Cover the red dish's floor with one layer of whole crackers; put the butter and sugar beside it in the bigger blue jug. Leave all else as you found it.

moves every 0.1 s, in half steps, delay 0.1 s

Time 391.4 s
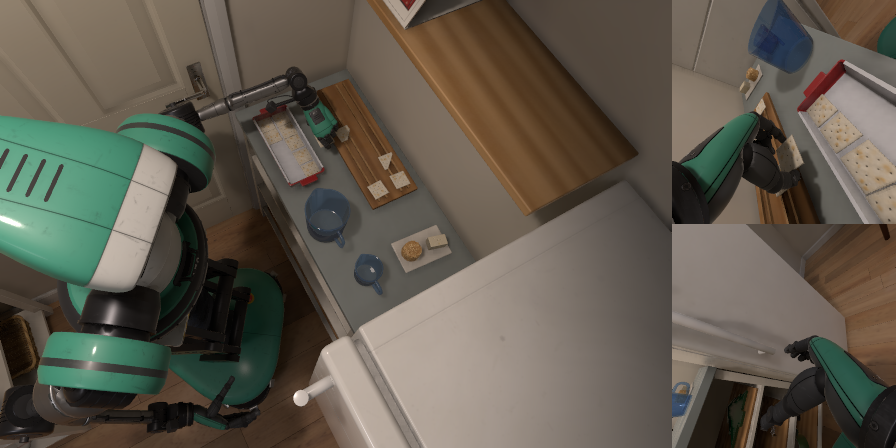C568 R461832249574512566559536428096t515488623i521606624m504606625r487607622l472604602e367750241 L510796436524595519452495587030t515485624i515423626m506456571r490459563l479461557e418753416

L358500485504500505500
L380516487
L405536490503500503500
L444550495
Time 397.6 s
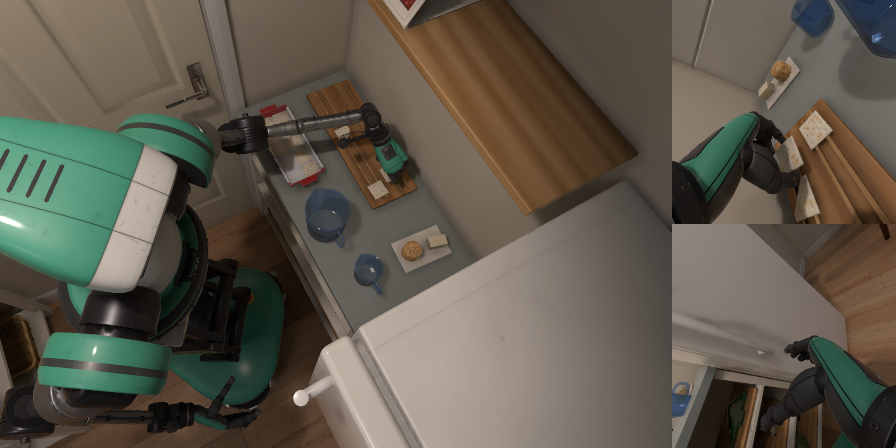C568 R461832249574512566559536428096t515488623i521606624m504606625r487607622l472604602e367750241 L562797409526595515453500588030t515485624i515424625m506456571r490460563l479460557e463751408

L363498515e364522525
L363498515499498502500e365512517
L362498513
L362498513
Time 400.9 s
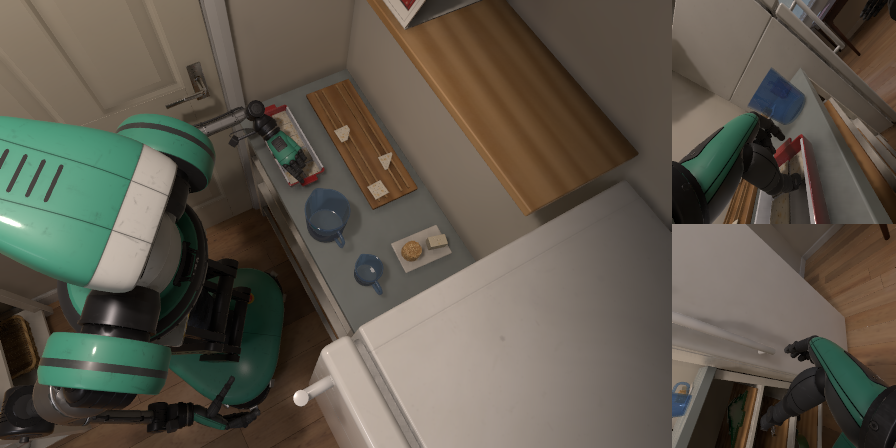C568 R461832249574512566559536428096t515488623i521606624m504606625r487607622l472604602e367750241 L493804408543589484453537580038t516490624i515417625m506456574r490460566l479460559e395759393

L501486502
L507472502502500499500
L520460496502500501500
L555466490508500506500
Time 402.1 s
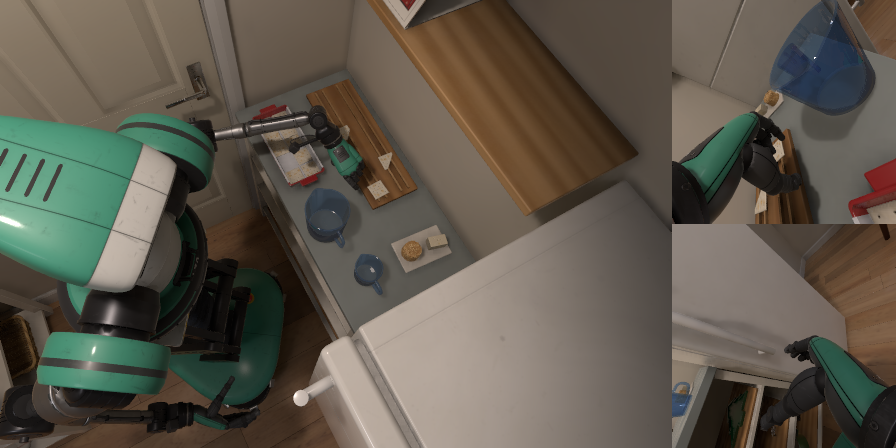C568 R461832249574512566559536428096t515488623i521606624m504606625r487607622l472604602e367749241 L536797402531595505450512585039t515490624i515417625m506456574r490460566l479460559e427760409

L613506481517500508500
L579520485512498505500
L541530492507498502500
L513528496
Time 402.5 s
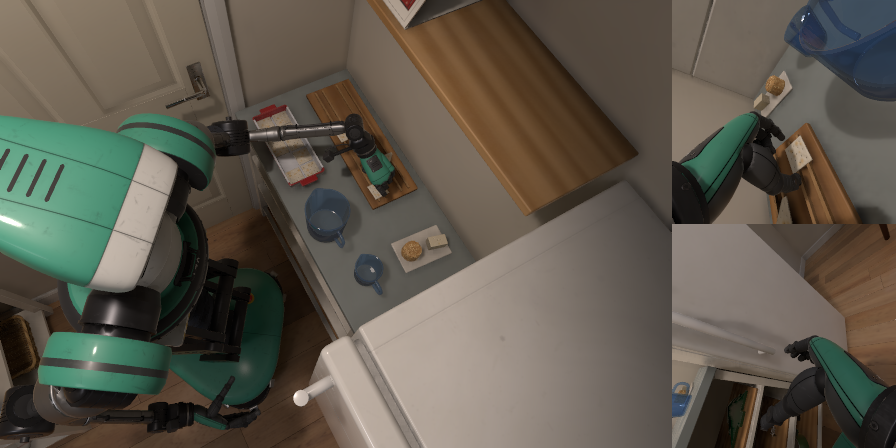C568 R461832249574512566559536428096t515488623i521606624m504606625r487607622l472604602e367750241 L555799399525596514449500586039t515490624i515417625m506456574r490460566l479460559e450757409

hold
hold
hold
hold
L498516501500502500500t499495500i500505500
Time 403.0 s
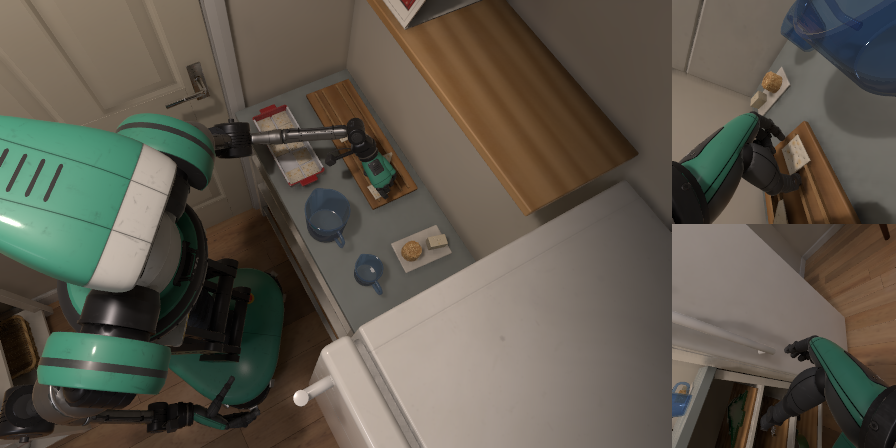C568 R461832249574512566559536428096t515488623i521606624m504606625r487607622l472604602e367750241 L556802399525596515449500586039t515490624i515417625m506456574r490460566l479460559e452758407

L498528499
L498526499t500495500i500505500
Lt500496500i500505500
Li500505500
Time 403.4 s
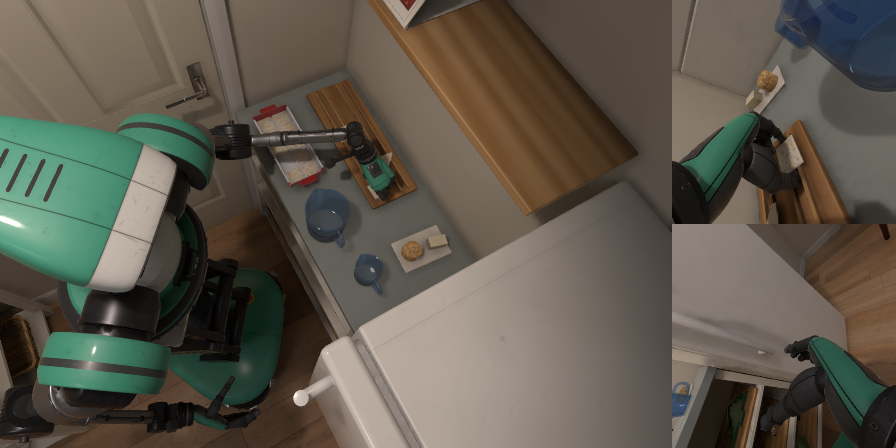C568 R461832249574512566559536428096t515488623i521606624m504606625r487607622l472604602e367750241 L556805399526596515449500586031t514486624i515423626m506456574r490460566l479460559e452758406

Lt501500500i500501500
Lt501498500i501503500m500500499r500500499l500500499
Lm500500498r500500498l500500498
L500498500t501497500i501504500m500500497
L500492500r500499498
L499474502t500496500l501500499
L489458505
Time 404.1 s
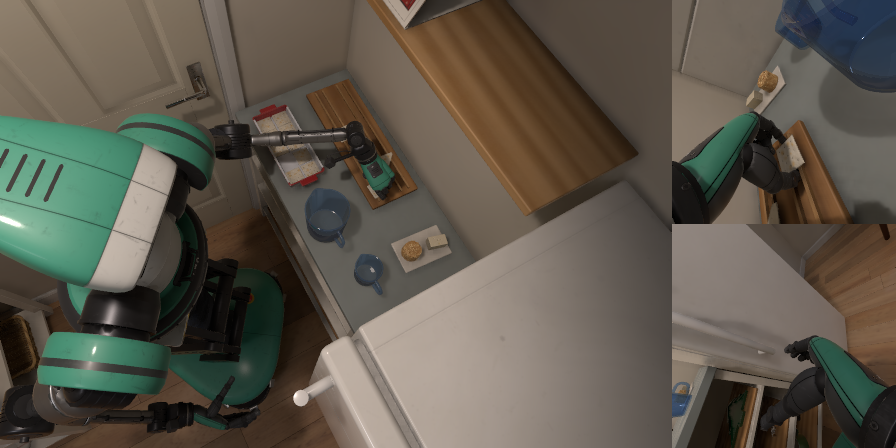C568 R461832249574512566559536428096t515488623i521606624m504606625r487607622l472604602e367750241 L556805399526596515449500586031t515486625i515424626m506456571r490459563l478460557e451758407

L453456516500502500500
L412468528
L382482539501502502500e389500528
L373492542501502502500e382498516
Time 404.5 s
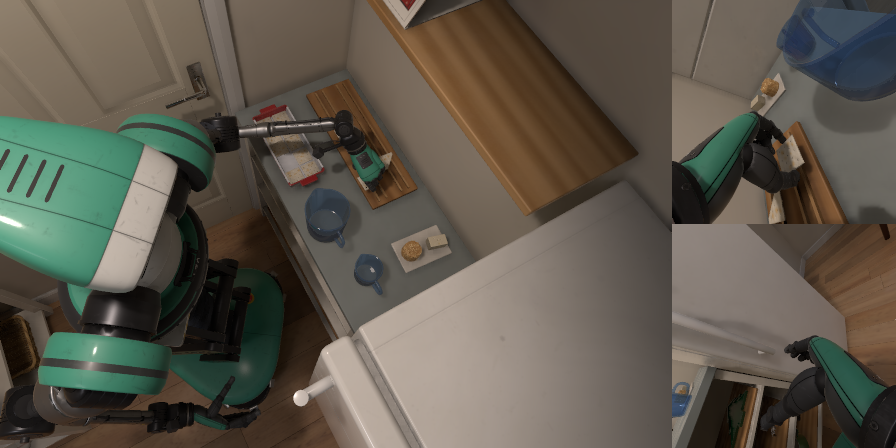C568 R461832249574512566559536428096t515488623i521606624m504606625r487607622l472604602e367750241 L545797403526595515450500587030t515485625i515424626m506456571r491459563l479460557e443757411

L369498543501504502500e379494506
L369498543501504502500e380488498
L369498543e383486486
L369498545501502502500e389484476
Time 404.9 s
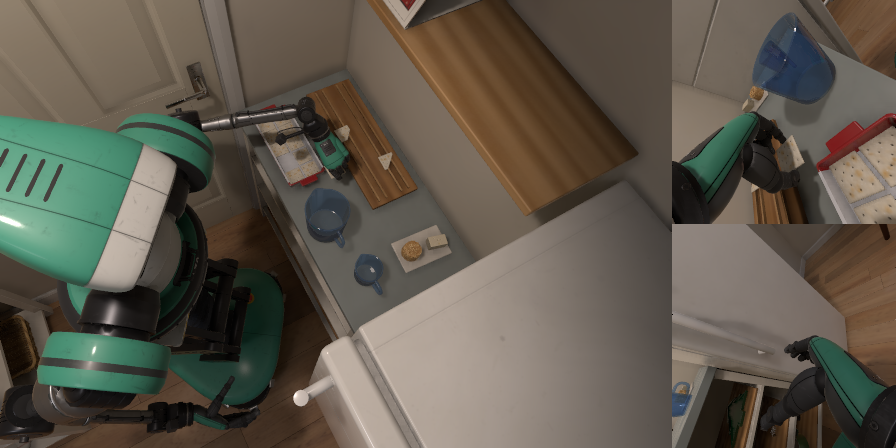C568 R461832249574512566559536428096t515488623i521606624m504606625r487607622l472604602e367750241 L519796411526595515452500588030t515485625i515424626m506456571r491459563l479460557e419756413

L369498545501502502500e395480468
L373502542501504502500
L392516536
L418536526501502504500
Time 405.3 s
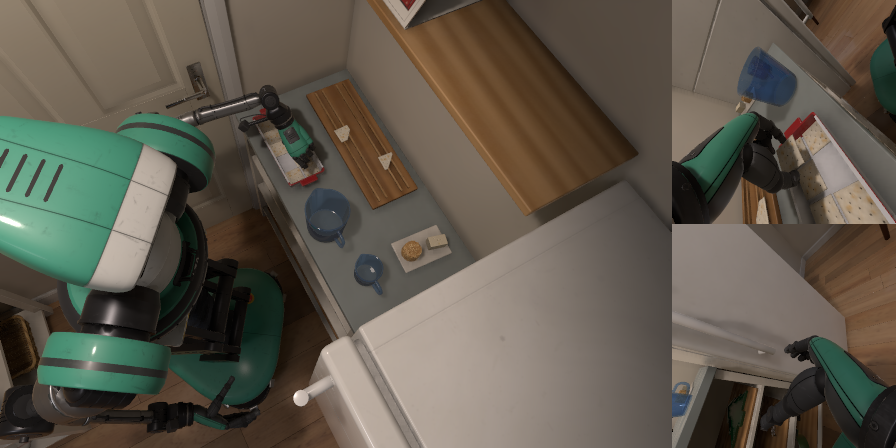C568 R461832249574512566559536428096t515488623i521606624m504606625r487607622l472604602e367750241 L493796419526595515453499589030t515485625i515424626m506456571r491459563l479460557e397753407

L455548515
L483548505
L498532501
hold
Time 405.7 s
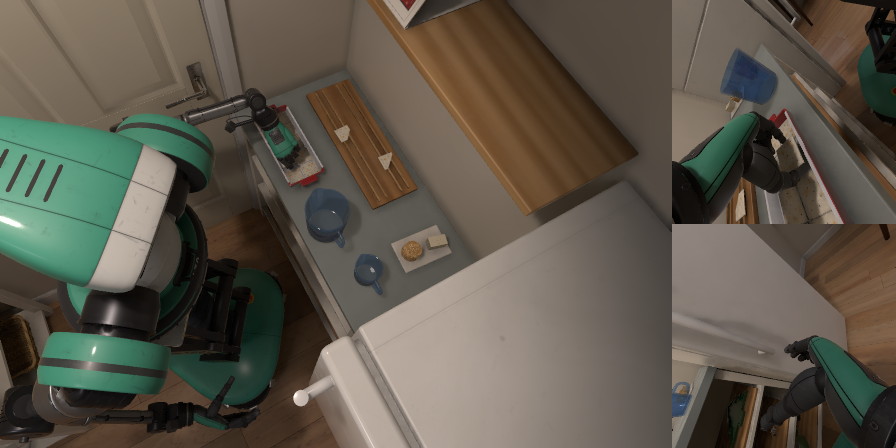C568 R461832249574512566559536428096t515488623i521606624m504606625r487607622l472604602e367750241 L485805422525596515454498589030t515485625i515424626m506456571r491459563l479460557e391752402

hold
hold
hold
L500500500
hold
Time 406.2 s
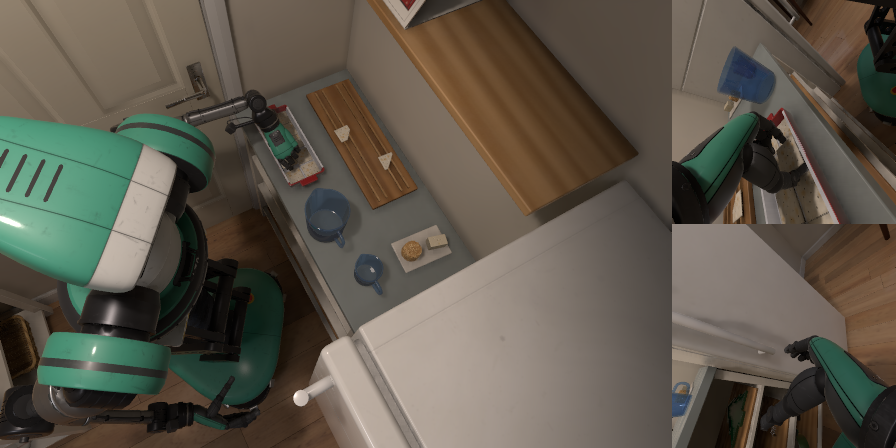C568 R461832249574512566559536428096t515488623i521606624m504606625r487607622l472604602e367750241 L485806422525596515454498589030t515485625i515424626m506456571r491459563l479460557e391752402

hold
L499504498t501498500i500502500
L501508498t501500500i500501500
Lt500501500i500499500
Lt499502500i500498500
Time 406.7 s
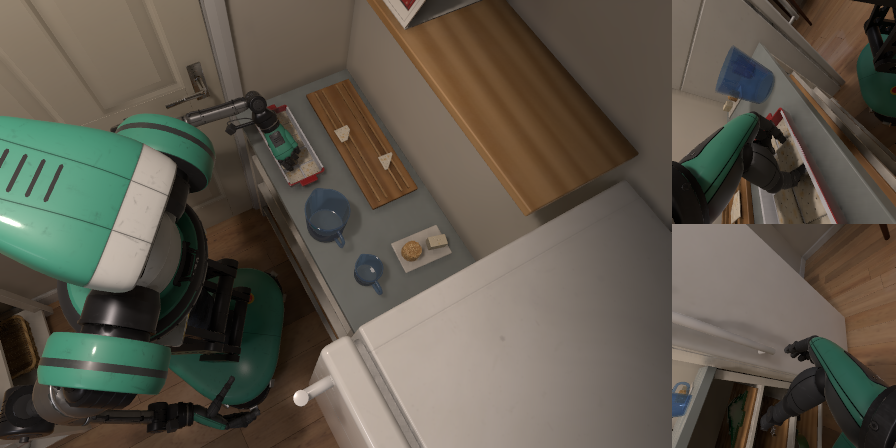C568 R461832249574512566559536428096t515488623i521606624m504606625r487607622l472604602e367750241 L485807421525596515454498589031t516486625i515423626m506456571r491459563l479460557e391752401

L500500500t499502500i500497500
L500496500t500503500i500497500
L500476500t500504500i500493500m500500501r500500501l500500501
L500452500t500502500m500500502r500500502l500500502
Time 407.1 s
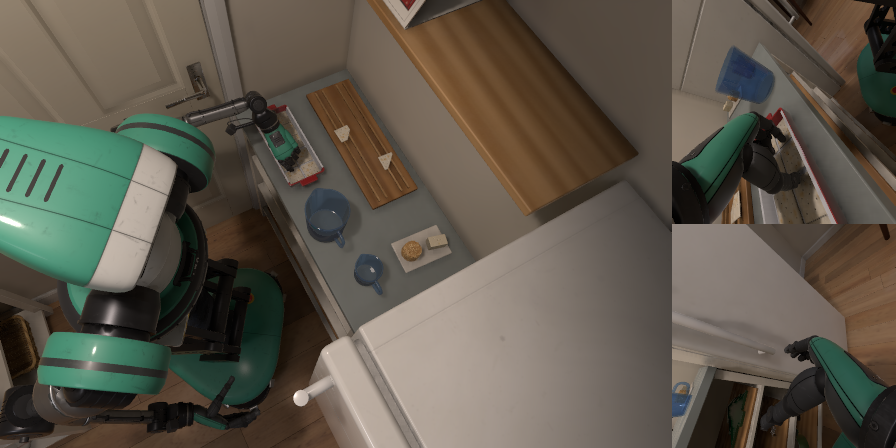C568 R461832249574512566559536428096t515488623i521606624m504606625r487607622l472604602e367750241 L485805421525596515454498589037t515489625i515419626m506456571r491459563l479460557e391752402

L500438500i500497500m500500503
L500440500r500500502
L502460499i500501500r500501501l500500501
hold
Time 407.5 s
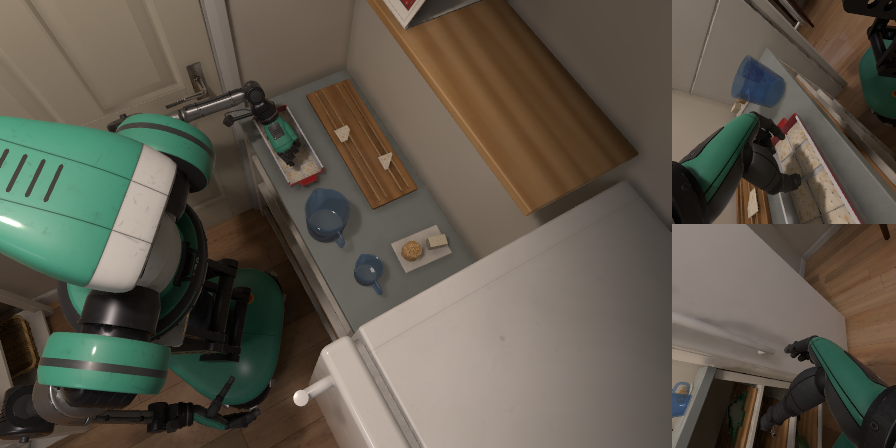C568 R461832249574512566559536428096t515488623i521606624m504606625r487607622l472604602e367750241 L485795421525596515454498589039t515490625i515416626m506456574r491459565l479460559e390750403

hold
hold
hold
L514484490t500503500i500497500
L534470480500498500500
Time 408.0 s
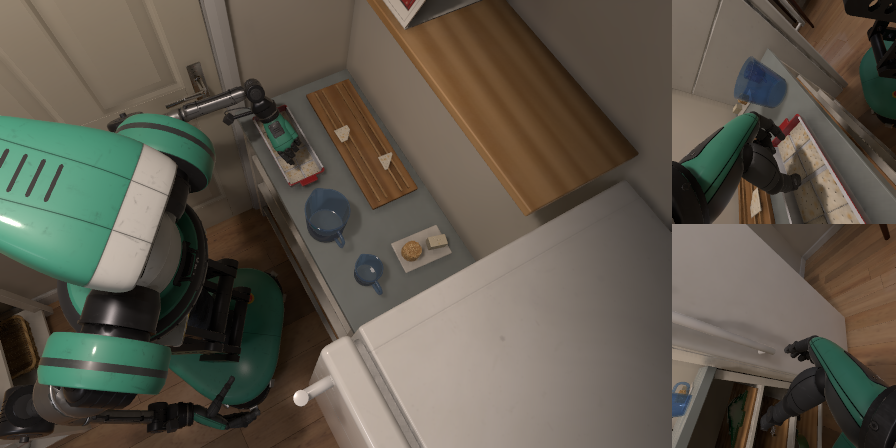C568 R461832249574512566559536428096t515488623i521606624m504606625r487607622l472604602e367750241 L485794421525596515454498589039t515490625i515416626m506456574r491460566l479460559e390750404

L568458470499496498500
L595456462498492499500
L615462452496490499500
L622472446494488500500
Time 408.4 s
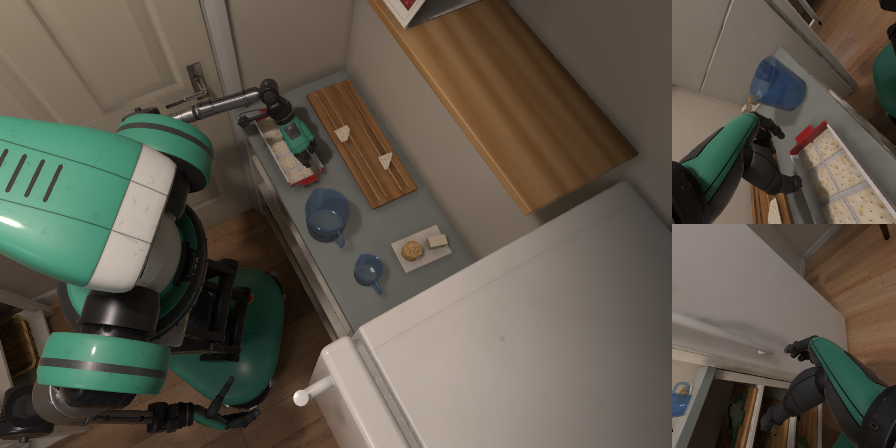C568 R461832249574512566559536428096t515488623i521606624m504606625r487607622l472604602e367750241 L500786415525596515451499587043t515493625i515414626m506456574r491460566l479460559e398751409

L621482435494486500500
L617486428494486500500
L612488421496486499500
L611490417495486497500e604512499
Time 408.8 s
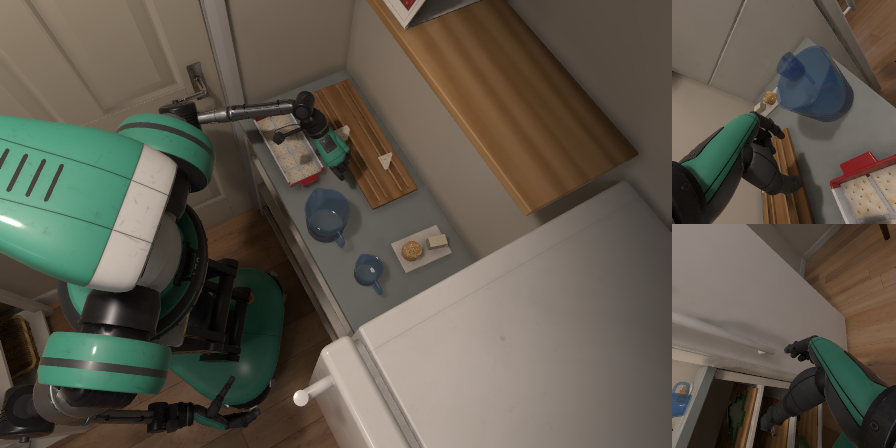C568 R461832249574512566559536428096t515488623i521606624m504606625r487607622l472604602e367750241 L523783402522597513443502582043t515493625i515413626m506456574r491460566l479460559e417752417

L608492414493486498500e606518484
L607494410493486498500e607520468
L605496409493488498500e606518456
L603496405493488498500e602516443
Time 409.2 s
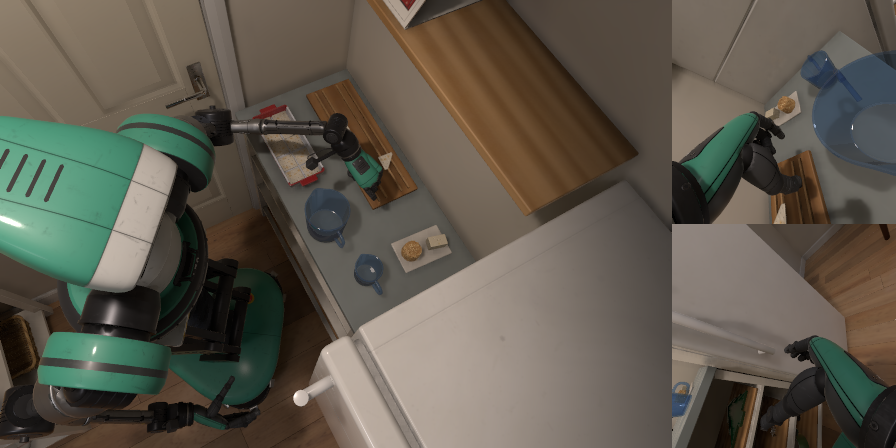C568 R461832249574512566559536428096t515488623i521606624m504606625r487607622l472604602e367750241 L545781385521597512435504576043t515493625i515413626m506456574r491460566l479460559e439755415

L601498404493486498500e599514433
L600500400495486497500e595510424
L597502398495486497500
L594506400493488498500
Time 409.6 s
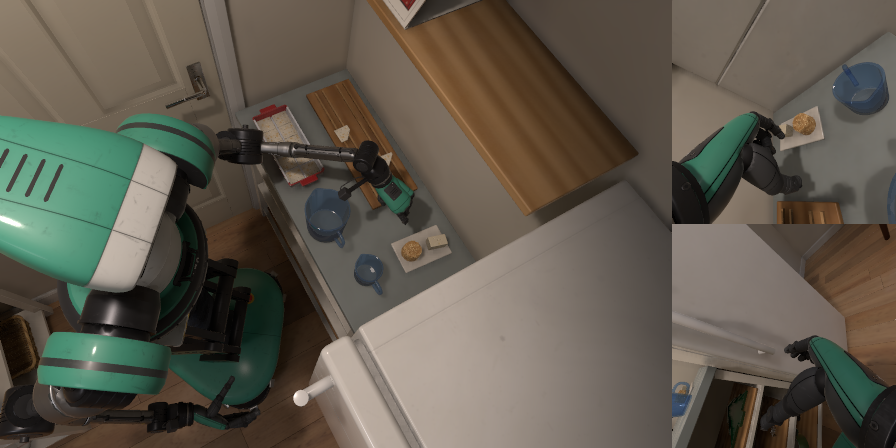C568 R461832249574512566559536428096t515488623i521606624m504606625r487607622l472604602e367750241 L567781364520597510428508568043t515493625i515413626m506456574r491460566l479460559e464757399

L577532415496490499500
L556560434498492499500
L530572460
L511562482
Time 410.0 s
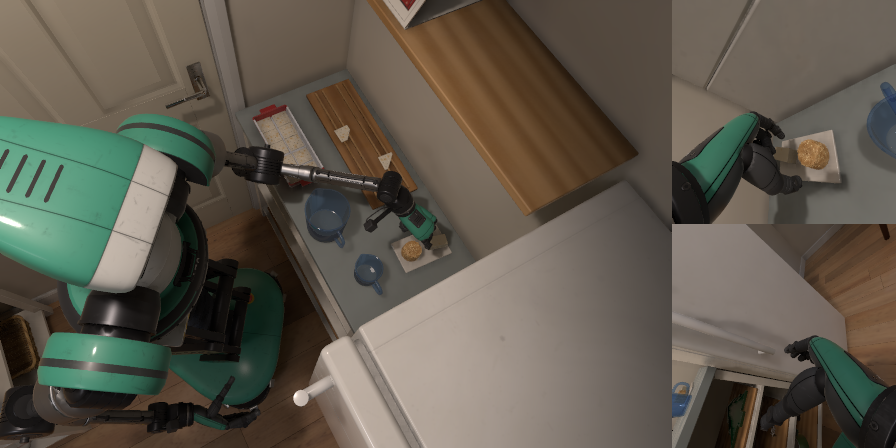C568 R461832249574512566559536428096t515488623i521606624m504606625r487607622l472604602e367750241 L580790351519598509424509564043t515493625i515413626m506456574r491460566l479460559e474756386

L501538496
hold
L499502498
hold
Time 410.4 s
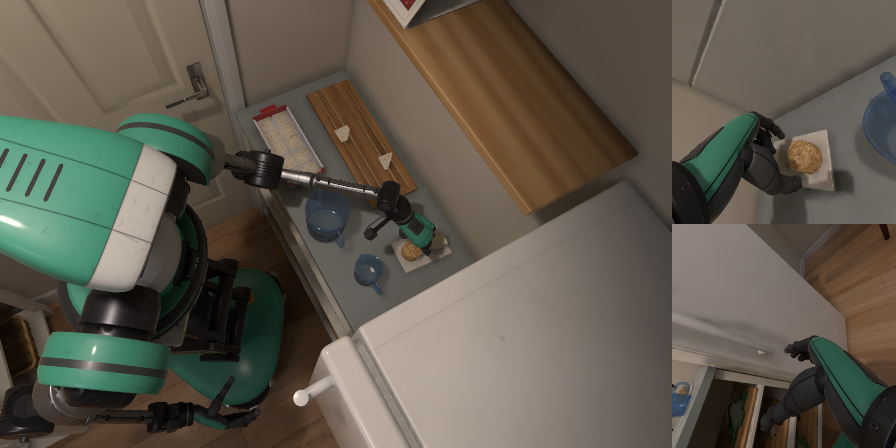C568 R461832249574512566559536428096t515488623i521606624m504606625r487607622l472604602e367750241 L580795350520598509424510564043t515493625i515413626m506456574r491460566l479460559e473757385

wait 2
L501514496t500496500i500502500
L500528494498500501500
L500540494
L499538498t500497500i500503500
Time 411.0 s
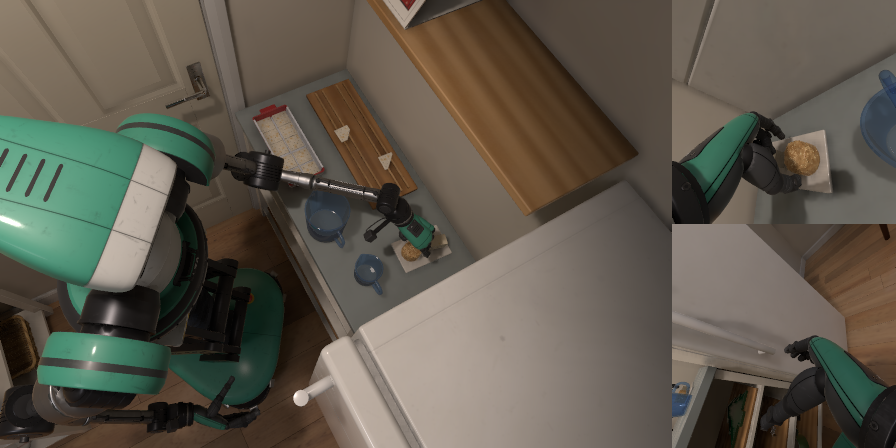C568 R461832249574512566559536428096t515488623i521606624m504606625r487607622l472604602e367750241 L580798350520598509424510564040t515490625i515415626m506456574r491460566l479460559e473758384

L499526498t500497500
hold
L500500500t501497500i500503500
Li500504500
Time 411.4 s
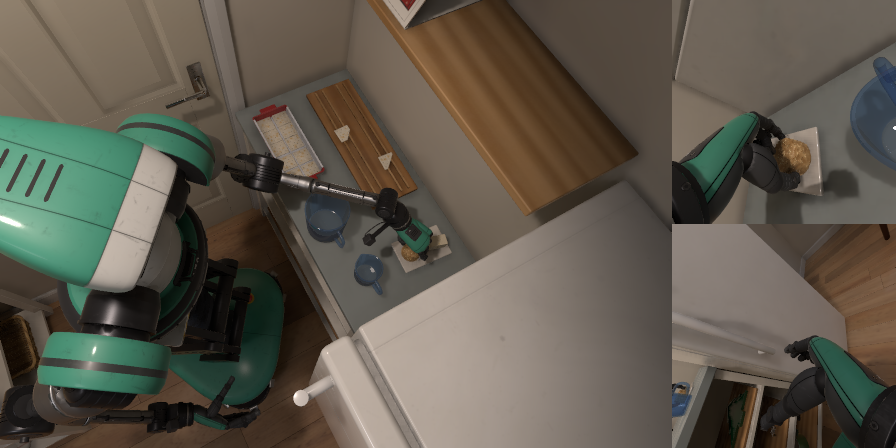C568 R461832249574512566559536428096t515488623i521606624m504606625r487607622l472604602e367750241 L580803349520598508424510564036t515487625i515417626m506456574r491460566l479460559e473758383

Lt500497500
Lt500496500i500505500
Lt500499499i500503499
L500496500t500495499i500506499m500500498r499500498l500500498
L500478500m500500497r500500497
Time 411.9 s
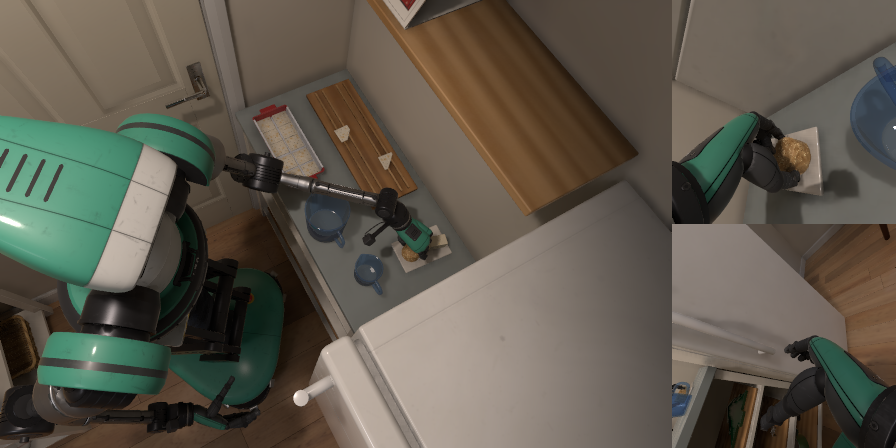C568 R461832249574512566559536428096t515488623i521606624m504606625r487607622l472604602e367750241 L580803349520598508424510564032t515486624i515421626m506456574r491460565l479460559e473758383

L498454501t500493500i500506500m500500497r500500497l500500497
L483422507m500500497r500500497
L462400513m500500497l501499498
L432398524i501506499m500500497r500499498l500499498
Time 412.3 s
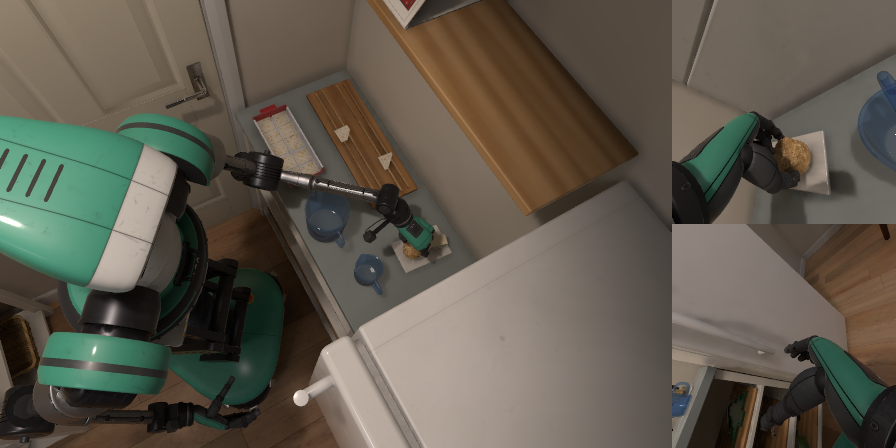C568 R461832249574512566559536428096t515488623i521606624m504606625r487607622l472604602e367750241 L578792350520598508424510564031t515485625i515422626m506456570r490460562l479460556e471758388

L409408531
L394420535e435512557
L392424536m500500498r499499499l500500499e436506552
L388436537500502506500e434502553
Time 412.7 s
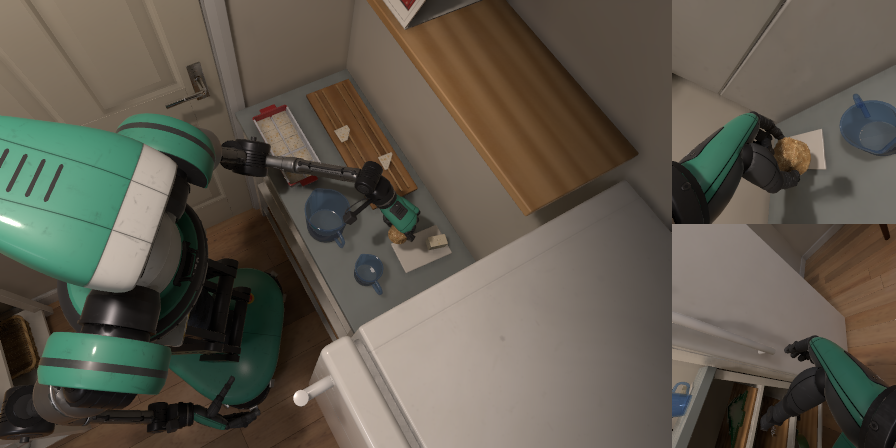C568 R461832249574512566559536428096t515488623i521606624m504606625r487607622l472604602e367750241 L563776355521597508424511564031t515485625i515422625m506456568r490459560l478459555e462759396

L382450539500504508500e430496554
L378470538500508513500e423494550
L376484539500510515500e417492543
L380496537501510516500e412492534
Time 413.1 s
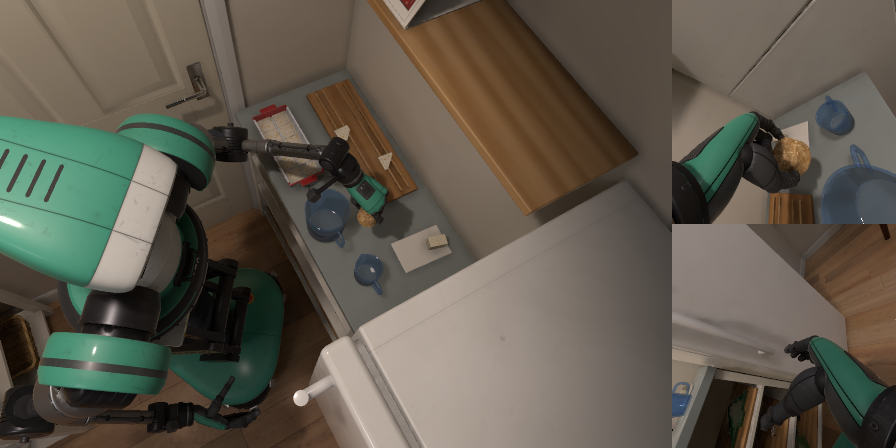C568 R461832249574512566559536428096t515488623i521606624m504606625r487607622l472604602e367750241 L536766363516598507426508566031t515485625i515422625m506456566r490459559l478459554e443759409

L387504533501510516500e413494523
L417516524500508513500
L450528515501506510500
L479522506
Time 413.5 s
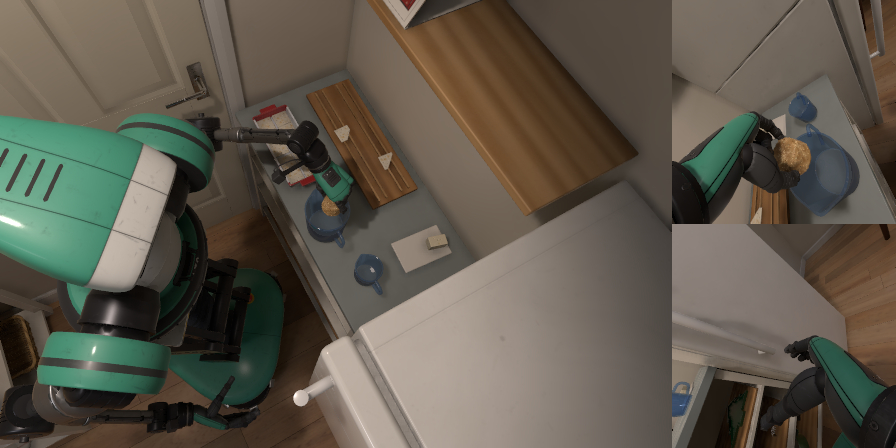C568 R461832249574512566559536428096t515488623i521606624m504606625r487607622l472604602e367750241 L517767369509599506429502571031t515485625i515422625m506456566r490459559l478459554e428759411

L494510502
hold
hold
hold
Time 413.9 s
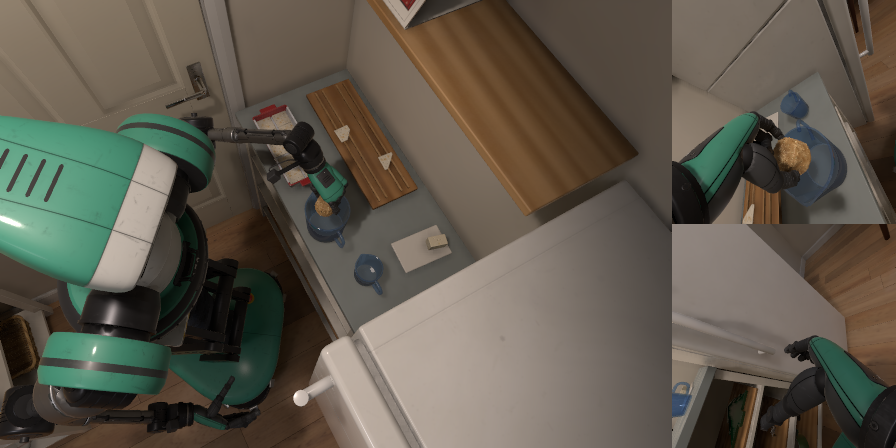C568 R461832249574512566559536428096t515488623i521606624m504606625r487607622l472604602e367750241 L515770369507600507430500571031t515485625i515422625m506456566r490459559l478459554e427759411

L498518499
L498540494
L498568494
L498582494
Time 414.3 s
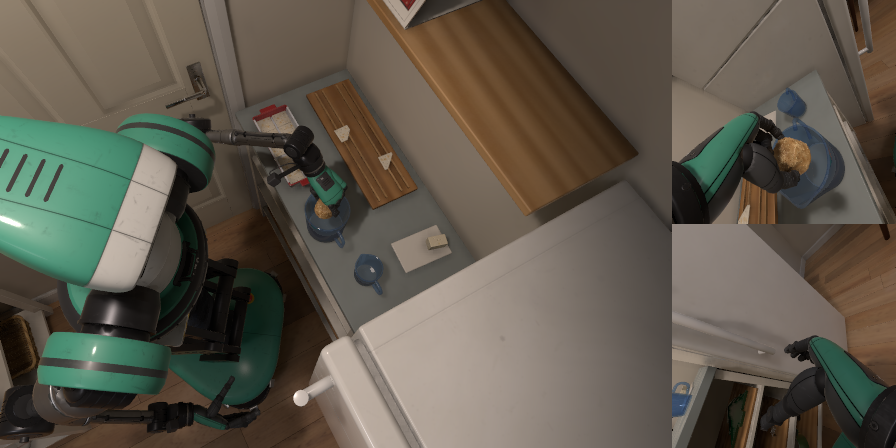C568 R461832249574512566559536428096t515488623i521606624m504606625r487607622l472604602e367750241 L515777369507600507430500571031t515485625i515422625m506456566r490459559l478459554e423759410

L498592499
L498588499
L498580501
L499568498e479510479
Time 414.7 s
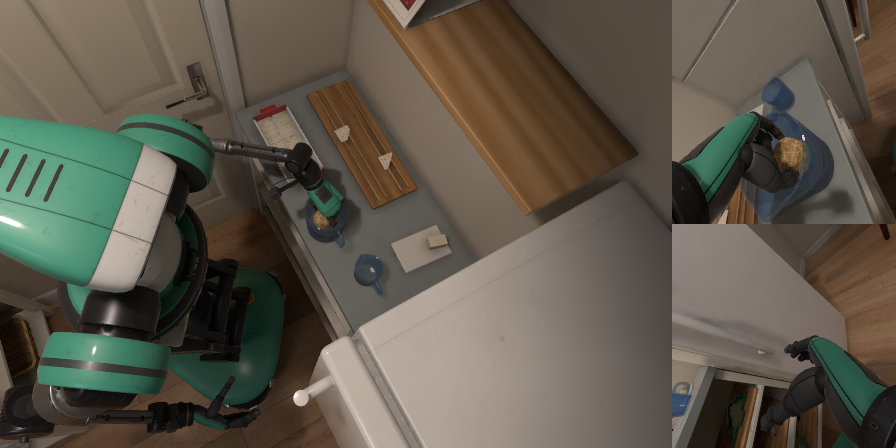C568 R461832249574512566559536428096t515488623i521606624m504606625r487607622l472604602e367750241 L514792368507600507430500571031t515485625i515422625m506456566r490459559l478459554e418760407

L500554500
L499540498
L500522500
hold
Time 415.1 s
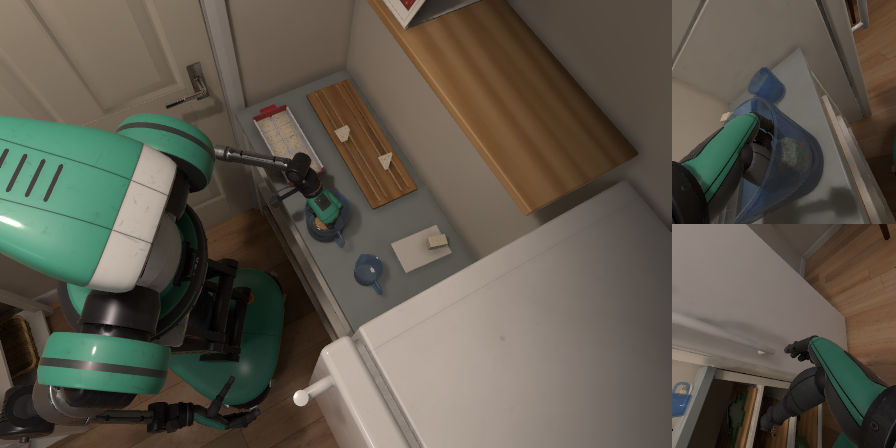C568 R461832249574512566559536428096t515488623i521606624m504606625r487607622l472604602e367750241 L515803368507600507430500571031t515485625i515422625m506456566r490459559l478459554e416762404

hold
hold
hold
L500502500t501495500i500504500
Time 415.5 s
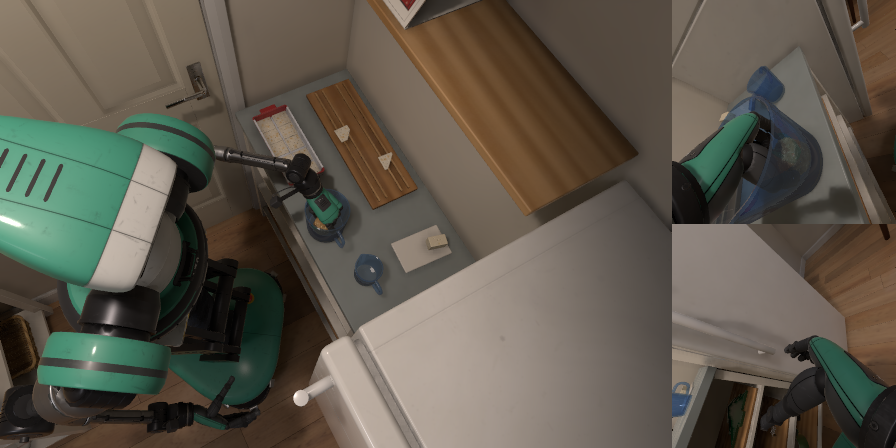C568 R461832249574512566559536428096t515488623i521606624m504606625r487607622l472604602e367750241 L515803368507600507430500571031t515485625i515422625m506456566r490459559l478459554e416762404

Lt500498500i500501500
Lt500501500i500499500
Lt500501500i500499500
Lt500502500i500498500
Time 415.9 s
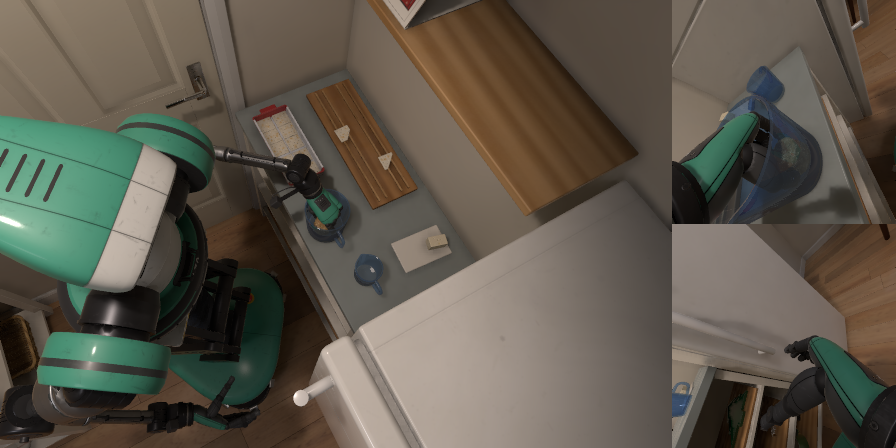C568 R461832249574512566559536428096t515488623i521606624m504606625r487607622l472604602e367750241 L515803368507600507430500571033t515486625i515421625m506456566r490459559l478459554e416762404

L500498500t500503500i500498500
L500480500t500506500i500494500m500500501r500500501l500500501
L501460502t500509499i500493500m500500505r500500502l500500502
L501438502m500500506r500499503
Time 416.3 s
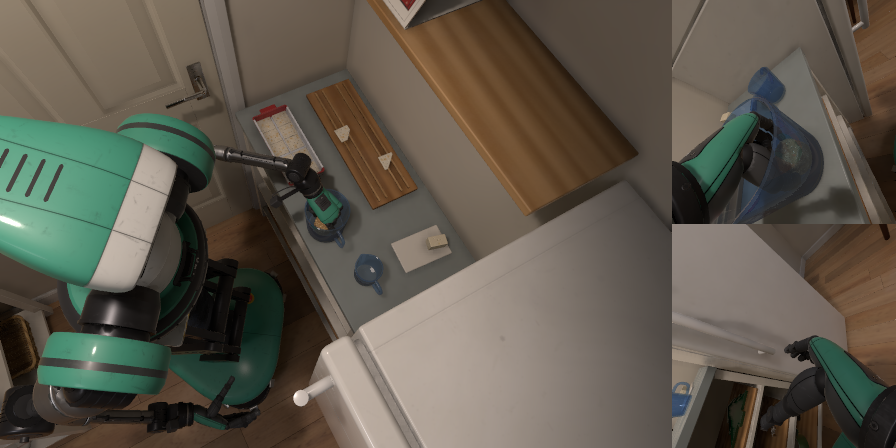C568 R461832249574512566559536428096t515488623i521606624m504606625r487607622l472604602e367750241 L515800368507600507430500571041t515492625i515415626m506456568r490459560l478459555e416761405

L501428502t500504500m500500506r500499503l500500502
L501420502t501502500r500500502
L502416501m500500502r500500502l500500502
L510404499t500498500
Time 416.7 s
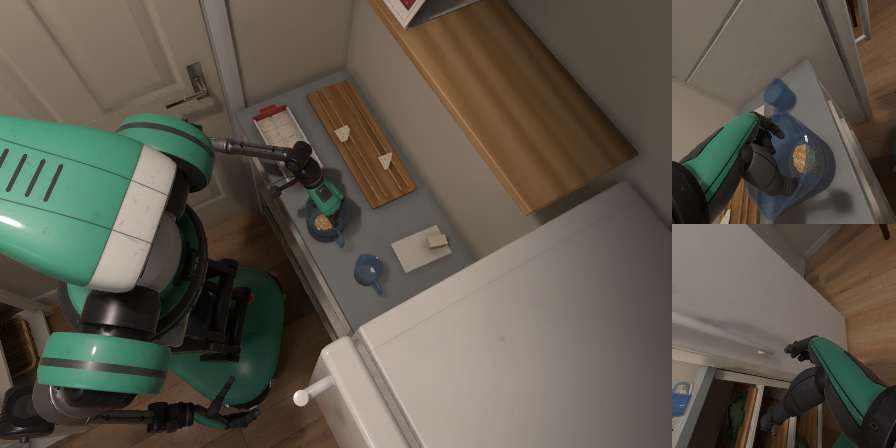C568 R461832249574512566559536428096t515488623i521606624m504606625r487607622l472604602e367750241 L515787369507599507430500571046t515496624i515413625m506457573r490458563l478459557e419760408

L526400497r500500501l501500501e569496515
L564428492r500501501e600498508
L604466486498498501500l501501501e620496496
L625494484498492501500r500501501e618496482
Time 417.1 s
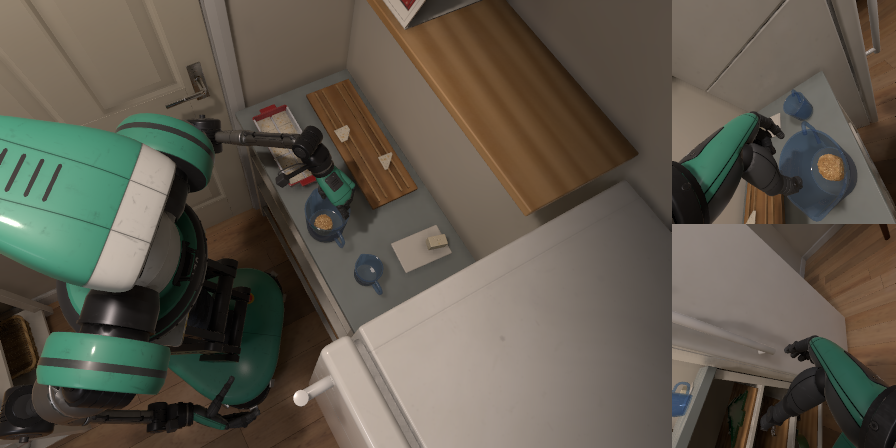C568 R461832249574512566559536428096t515488623i521606624m504606625r487607622l472604602e367750241 L523771367507599507430500571045t515494624i515413625m506457574r490459565l478459558e432759410

L625504484497486497500
L610512484494476495500r500501501l500501501
L598518486492466494500
L590520488490460493500
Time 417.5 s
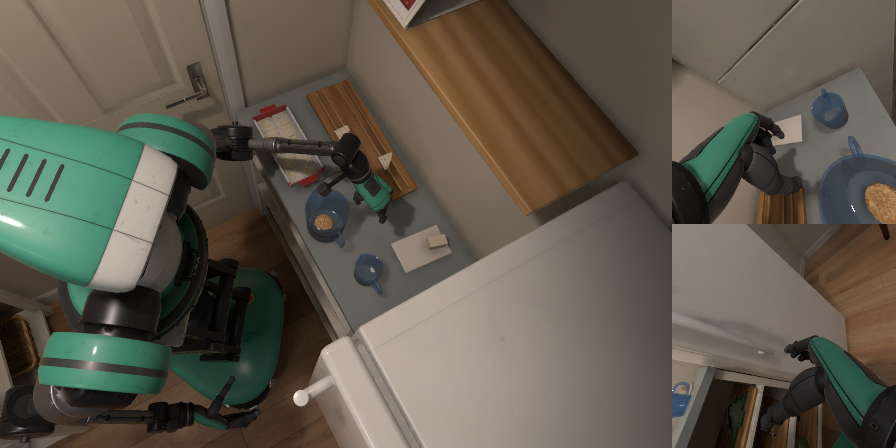C568 R461832249574512566559536428096t515488623i521606624m504606625r487607622l472604602e367750241 L549772364507600505420503559044t515494624i515413625m506457574r490460566l478461560e455759404

L588522489490458493500l501500500
L586524489490456493500
L586524487490456495500
L586524487490456495500
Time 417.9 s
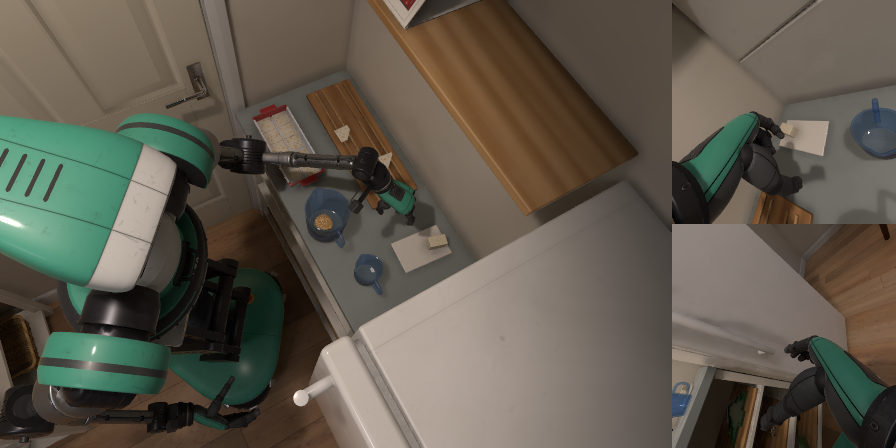C568 R461832249574512566559536428096t515488623i521606624m504606625r487607622l472604602e367750241 L564775363509600500407509537044t515494624i515413625m506457574r490460566l479461560e462760396

L586524487491458492500
L586524487491456492500
L586524487491456492500
L586526487490458495500
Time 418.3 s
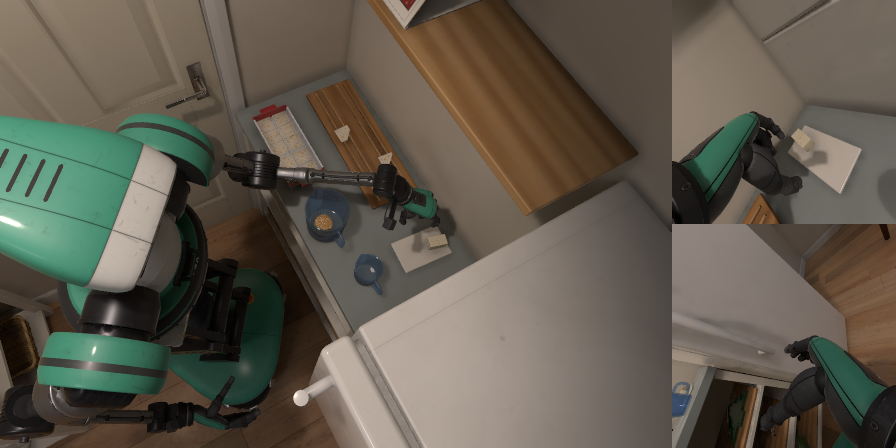C568 R461832249574512566559536428096t515488623i521606624m504606625r487607622l472604602e367750241 L581779360513599496401513507044t515494624i515413625m506457574r490460566l479461560e471759385

L581532486492460494500e549472448
L567550487494466493500e541470469
L550568492496474495500e531472485
L527572498497484497500e518482491
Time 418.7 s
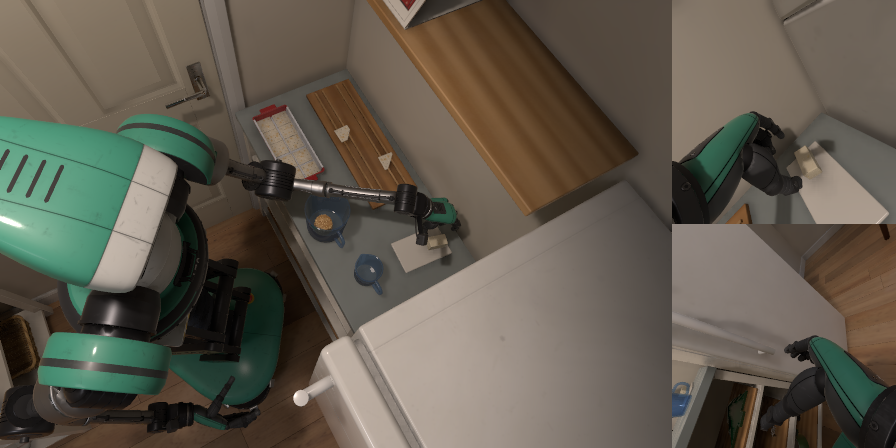C568 R461832249574512566559536428096t515488623i521606624m504606625r487607622l472604602e367750241 L598788358517598494403516480044t515494624i515413625m506457574r490460566l479461560e483751375

L510560499
L499538498
hold
hold
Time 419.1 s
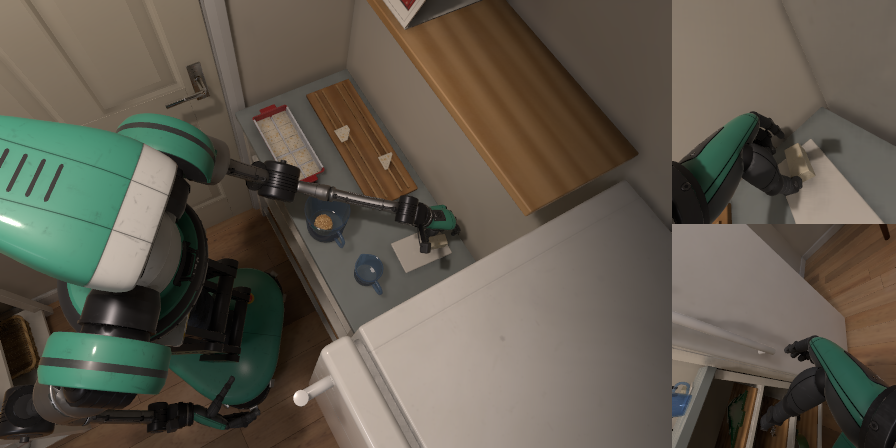C568 R461832249574512566559536428096t515488623i521606624m504606625r487607622l472604602e367750241 L599796358518598494404516477044t515494624i515413625m506457574r490460566l479461560e484750374

hold
hold
L499512498t500496500i500505500
L499526496
L499536496t500496500i500505500
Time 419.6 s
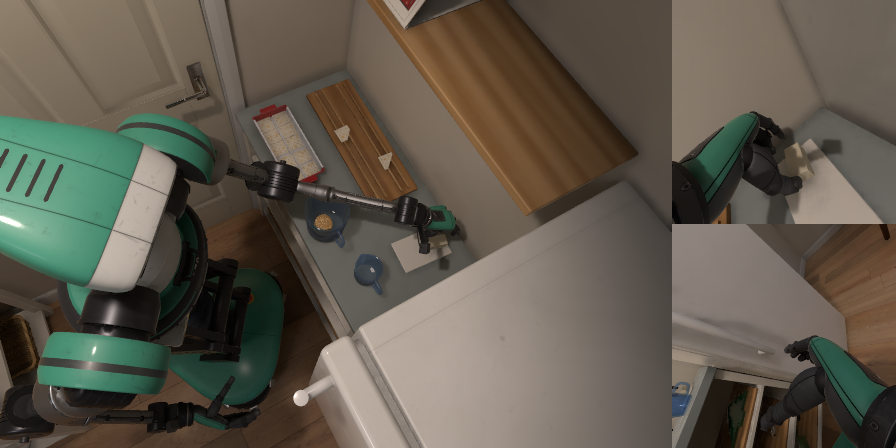C568 R461832249574512566559536428096t515488623i521606624m504606625r487607622l472604602e367750241 L599798357518598494404516477041t515492624i515415625m506457574r490460566l479461560e484751373

L499534498t500496500i500505500
L499522498i500505500
Lt500497500i500505500
Lt500501500i500500499
